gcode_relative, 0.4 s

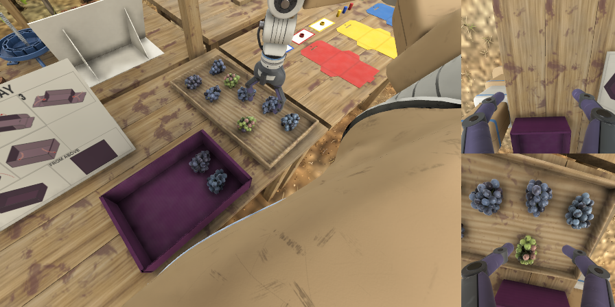R 358 -429 106, 0 2 -100, -97 -24 0, 78, tips 0 -48 146, 0 47 147. L 300 322 191, 0 0 -100, 100 2 0, 111, tips 0 64 146, 0 -63 147. Base. Head -40 59. Camera 69 -44 585, 39 -33 -86, -65 -76 0

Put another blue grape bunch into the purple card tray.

T1 G91 G1 X23.1 Y-68.5 Z-11.6 A-0.3 B-0.1 C-4.5 S79.0
T2 G91 G1 X0.1 Y-0.4 Z0.1 A0.2 B0.0 C0.0 S111.0
